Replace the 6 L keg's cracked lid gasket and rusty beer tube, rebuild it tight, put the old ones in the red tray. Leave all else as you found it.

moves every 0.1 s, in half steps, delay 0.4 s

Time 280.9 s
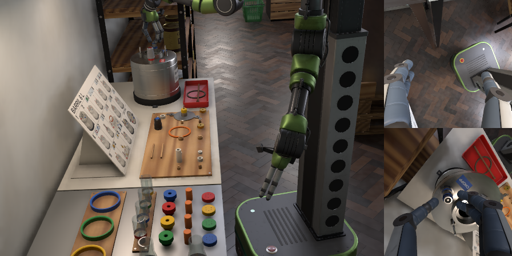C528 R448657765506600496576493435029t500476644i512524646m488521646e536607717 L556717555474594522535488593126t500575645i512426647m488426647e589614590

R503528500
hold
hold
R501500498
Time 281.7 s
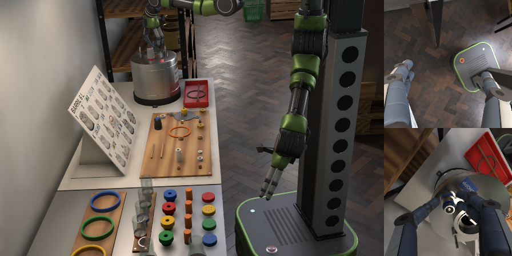C528 R449664765506600496576493436032t500475645i512524647m488524647e536607717 L556717555474594522535488593126t500575645i512426647m488426647e589614590

Rt500504500i500494500m500495500
Rt500504500i500494500m500495500
Rt500504500i500494500m500495500
Rt500499500i500499500m500495500
Rt500507498i500493498m500494498
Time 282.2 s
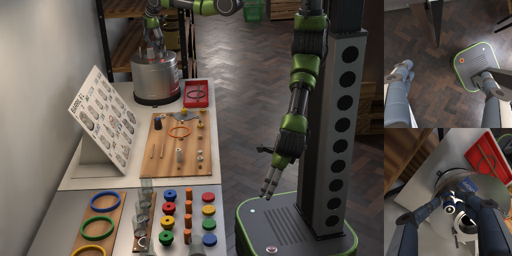C528 R448664765506600496576493436024t500479645i512519647m488520647e536607717 L556717555474594522535488593126t500575645i512426647m488426647e589614590

R501500498t500522490i500482492m500483493
Rt500535479i500471485m500473486
Rt500537476i500469483m500471484
Ri500469483m500471484
Rt500535479i500468483m500471485
hold
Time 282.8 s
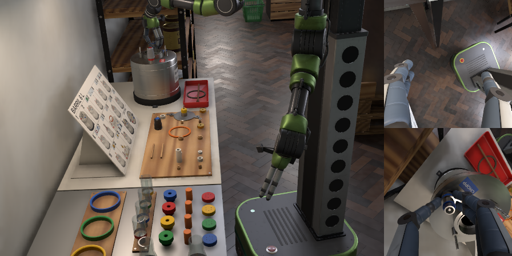C528 R448664765506600496576493436017t500482645i512516647m488515646e536607717 L556717555474594522535488593126t500575645i512426647m488426647e589614590

hold
R503496500499526502500
R504496501499552502500
R504496501500576500500
R506496499502584501500
R504496498502586501500
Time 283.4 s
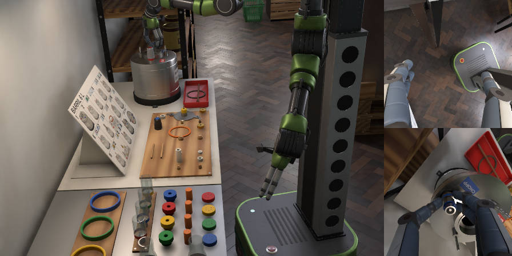C528 R448664765506600495576493435015t500483643i512516646m488515646e536607717 L556717556474594522535488593126t500575645i512426647m488426647e589614590

R504496498502586501500
R504496498500584500500
R504496498501586498500
R504496498501586498500
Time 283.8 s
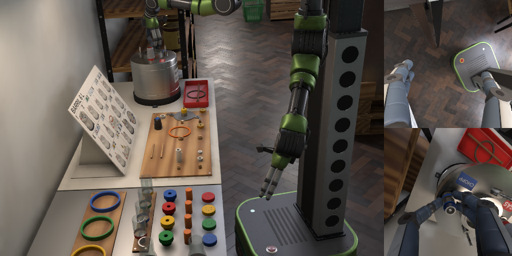C528 R448664765503600493545492411015t500483644i512516646m488515646e533606717 L556717556474594522535488593126t500575645i512426647m488426647e589614590

R504496498501586498500
R504496498500584500500
R504496498500584500500
R503496497500586500500
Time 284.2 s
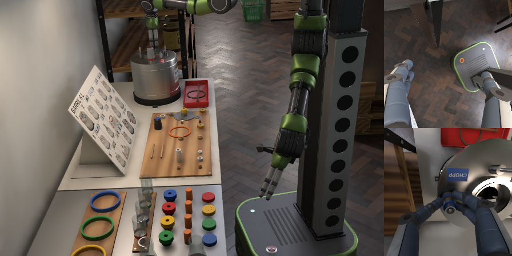C528 R449664765500600492505492400015t500483644i512516646m488515646e529604718 L556717556474594522535488593126t500575645i512426647m488426647e589614590

R503496497500584500500
R503496497500570500500
R500496500500552500500
R499496502500538500500t500534479i500472484m500469483
